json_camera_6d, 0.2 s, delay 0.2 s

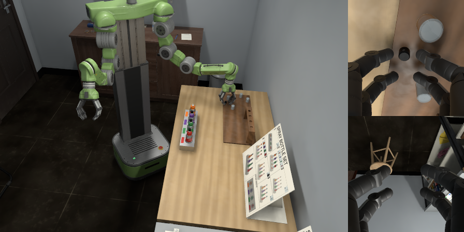R -437 5 1474, -3 98 18, 100 4 -2, 40, tips 18 -28 146, 18 28 147, -18 28 146, -18 -28 146. L 376 -99 2024, -1 84 54, 100 -3 7, 29, tips 18 20 147, 18 -25 146, -18 -19 146, -18 19 146. Base. Camera 1254, 2 -76 -65
{"right": {"position": [-0.437, 0.005, 1.474], "rotation": [0.025, -0.179, 0.984, 0.999, 0.037, -0.019], "gripper": 0.040, "thumb": [0.018, -0.028, 0.146], "index": [0.018, 0.028, 0.147], "middle": [-0.018, 0.028, 0.146], "ring": [-0.018, -0.028, 0.146]}, "left": {"position": [0.376, -0.099, 2.024], "rotation": [-0.077, -0.540, 0.838, 0.997, -0.031, 0.072], "gripper": 0.029, "thumb": [0.018, 0.020, 0.147], "index": [0.018, -0.025, 0.146], "middle": [-0.018, -0.019, 0.146], "ring": [-0.018, 0.019, 0.146]}, "base": [0.000, 0.000, 0.000]}

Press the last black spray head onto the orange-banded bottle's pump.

{"right": {"position": [-0.437, 0.005, 1.474], "rotation": [0.026, -0.179, 0.983, 0.999, 0.037, -0.020], "gripper": 0.040, "thumb": [0.018, -0.028, 0.147], "index": [0.018, 0.028, 0.147], "middle": [-0.018, 0.028, 0.146], "ring": [-0.018, -0.028, 0.146]}, "left": {"position": [0.375, -0.099, 2.024], "rotation": [-0.077, -0.540, 0.838, 0.997, -0.031, 0.072], "gripper": 0.027, "thumb": [0.018, 0.021, 0.147], "index": [0.018, -0.022, 0.146], "middle": [-0.018, -0.021, 0.147], "ring": [-0.018, 0.022, 0.147]}, "base": [0.000, 0.000, 0.000]}
